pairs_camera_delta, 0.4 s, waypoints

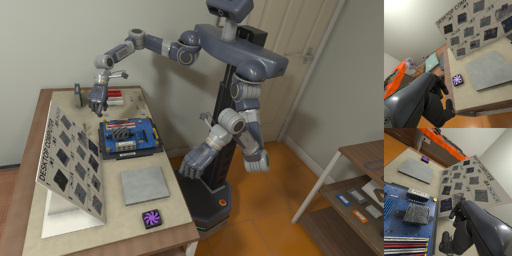R -417 -66 1108, -13 80 59, -4 59 -81, 19, tips 17 23 107, 17 72 108, 6 43 75, -10 40 66, -21 39 60. L -1 163 831, -14 80 59, 81 -25 53, 4, tips 18 -33 107, 18 -61 108, 6 -43 74, -10 -40 66, -21 -39 59. Base. Camera 797, 14 -80 -58

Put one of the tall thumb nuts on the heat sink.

R: position x=-88 y=+24 z=-5 rotation rx=-1.2 ry=+5.2 rz=+4.6 grip=-4 thumb thumb_x=-1 thumb_y=+3 thumb_z=+0 index index_x=+1 index_y=-5 index_z=+0 middle middle_x=+0 middle_y=+0 middle_z=+0 ring ring_x=+0 ring_y=+0 ring_z=+0 little little_x=+0 little_y=+0 little_z=+0 | L: position x=+0 y=+0 z=+0 grip=-1 thumb thumb_x=+0 thumb_y=+0 thumb_z=+0 index index_x=+0 index_y=+1 index_z=+0 middle middle_x=+0 middle_y=+0 middle_z=+0 ring ring_x=+0 ring_y=+0 ring_z=+0 little little_x=+1 little_y=+0 little_z=-1 | base forward=+0 left=+0 turn_left=+0.0
